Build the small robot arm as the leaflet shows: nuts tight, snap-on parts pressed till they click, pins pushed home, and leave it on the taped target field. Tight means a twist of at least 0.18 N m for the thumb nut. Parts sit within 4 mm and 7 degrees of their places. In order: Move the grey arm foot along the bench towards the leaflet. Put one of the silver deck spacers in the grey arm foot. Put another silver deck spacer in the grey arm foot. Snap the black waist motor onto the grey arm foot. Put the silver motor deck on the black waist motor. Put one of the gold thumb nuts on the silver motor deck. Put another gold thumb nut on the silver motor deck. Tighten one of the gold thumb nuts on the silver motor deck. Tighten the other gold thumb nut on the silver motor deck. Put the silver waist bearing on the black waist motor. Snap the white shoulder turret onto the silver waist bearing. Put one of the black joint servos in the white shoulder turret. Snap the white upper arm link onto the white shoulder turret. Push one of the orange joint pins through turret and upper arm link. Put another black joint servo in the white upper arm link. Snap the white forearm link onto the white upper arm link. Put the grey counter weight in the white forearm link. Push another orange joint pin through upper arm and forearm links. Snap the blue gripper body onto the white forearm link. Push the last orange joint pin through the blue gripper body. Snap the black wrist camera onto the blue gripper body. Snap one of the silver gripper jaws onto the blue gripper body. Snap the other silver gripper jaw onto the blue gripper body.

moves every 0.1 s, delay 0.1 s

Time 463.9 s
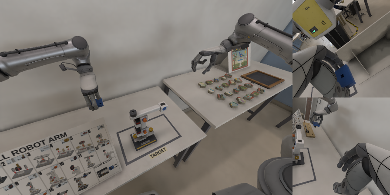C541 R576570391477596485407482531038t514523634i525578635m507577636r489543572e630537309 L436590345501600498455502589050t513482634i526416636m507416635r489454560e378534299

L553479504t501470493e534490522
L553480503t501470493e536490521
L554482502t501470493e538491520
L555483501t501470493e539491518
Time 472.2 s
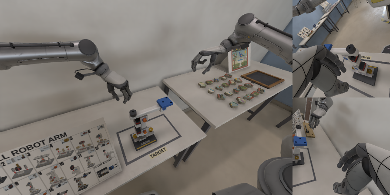C541 R576570391477596485407482531038t514523634i525578635m507577636r489543572e630537309 L466588348505600501403504522026t515470634i525429635m507428635r489457572e379522296

L459508501500480500500e476499474
L459508501500480500500e477499473
L459508501500481500500e480496473
L458509500500481500500
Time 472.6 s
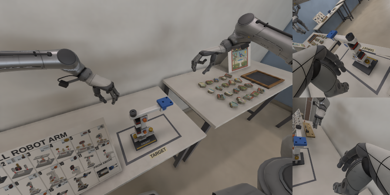C541 R576570391477596485407482531038t514523634i525578635m507577636r489543572e630537309 L449592349504600502400504494026t515471634i526428635m507428635r489457572e368521284

L457508501500481500500
L457509501500480500500
L456509501500480500500
L455510500500481501500e488498476
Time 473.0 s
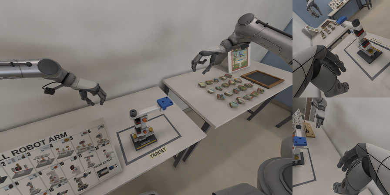C541 R576570391477596485407482531038t514523634i525578635m507577636r489543572e630537309 L432596350504600503406505467026t515471634i526428635m507428635r489457572e360520273

L455510501500482501500e491497479
L458509501500483500500e492498481
L463508501500485500500
L471506500500489501500
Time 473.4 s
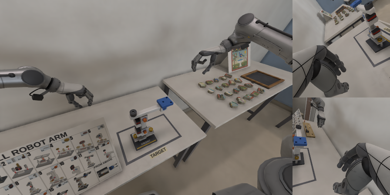C541 R576570391477596485407482531038t514523634i525578635m507577636r489543572e630537309 L414600351503600503418505444026t515471634i526428635m507428635r489457572e356519263

L479504500501492501500
L488502500
hold
L499499499500500500500
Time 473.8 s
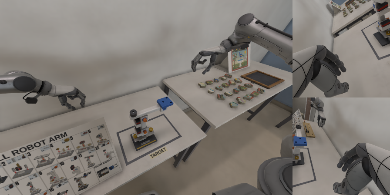C541 R576570391477596485407482531038t514523634i525578635m507577636r489543572e630537309 L405603352503600504425505434026t515471634i526428635m507428635r489457572e354520259

hold
hold
B499500501
B490499507
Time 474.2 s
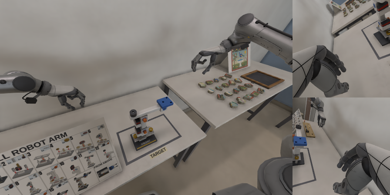C541 R576570391477596485407482531038t514523634i525578635m507577636r489543572e630537309 L405603352503600504425505434026t515471634i526428635m507428635r489457572e354520259

B476497516
B465496524
B462496526
B470497520
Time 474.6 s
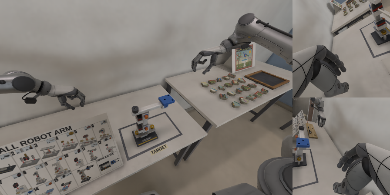C541 R576571390477596485407482531038t514523634i525578635m507577636r489543572e631537307 L405603350503600503425504434026t515471634i526428635m507428635r489457572e354520256

B485498510
hold
hold
hold
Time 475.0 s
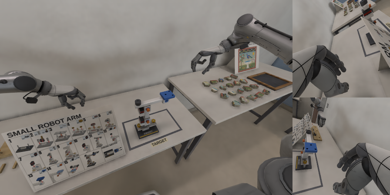C541 R576570392477596486407482531038t514523634i525578635m507577636r489543572e629538311 L405602353503600504425505434026t515471634i526428635m507428635r489457572e354521261

hold
hold
hold
L500501501
